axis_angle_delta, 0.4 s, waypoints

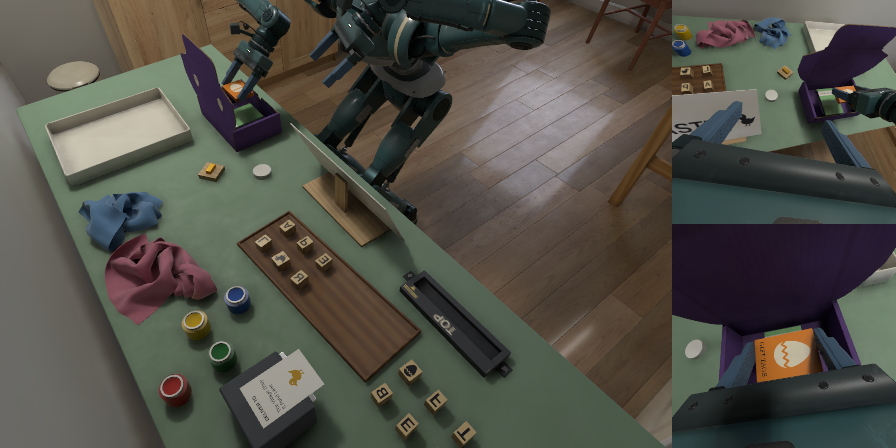R 527 -3 108, 74 2 -68, 2 -100 0, 79. L 411 263 254, 71 -26 -65, -34 -94 0, 110. Base. Camera 929 1041 788, -38 -53 -76, -81 59 -1

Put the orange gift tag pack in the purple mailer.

right position: 0.1 1.0 -0.4; rotation: 0.04 -0.14 -0.99 0.6; gripper: 6.8
left position: 0.0 0.0 0.1; rotation: -0.69 -0.38 -0.61 0.1
base: 0.0 0.0 0.0
